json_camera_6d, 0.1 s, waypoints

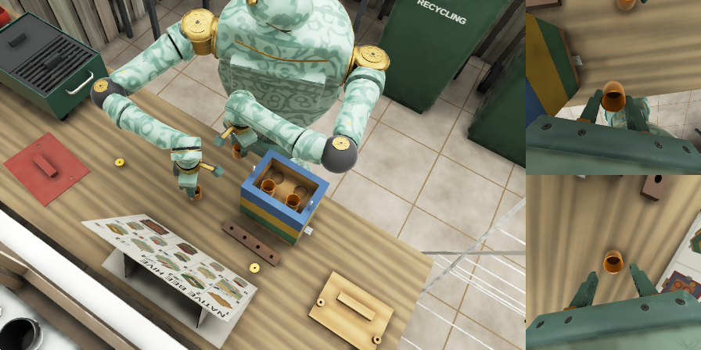R -213 28 1202, -7 46 88, -5 88 -47, 58. L -73 -84 1230, -7 46 88, -58 -74 34, 39. Base. Camera 1175, 7 -46 -88
{"right": {"position": [-0.213, 0.028, 1.202], "rotation": [0.996, 0.076, 0.038, -0.050, 0.884, -0.465], "gripper": 0.058}, "left": {"position": [-0.073, -0.084, 1.230], "rotation": [-0.815, 0.485, -0.317, -0.575, -0.742, 0.343], "gripper": 0.039}, "base": [0.000, 0.000, 0.000]}

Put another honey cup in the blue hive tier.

{"right": {"position": [-0.212, 0.028, 1.202], "rotation": [0.997, 0.072, 0.040, -0.045, 0.884, -0.466], "gripper": 0.058}, "left": {"position": [-0.058, -0.112, 1.157], "rotation": [-0.682, 0.627, -0.377, -0.728, -0.630, 0.271], "gripper": 0.037}, "base": [-0.001, 0.000, -0.001]}
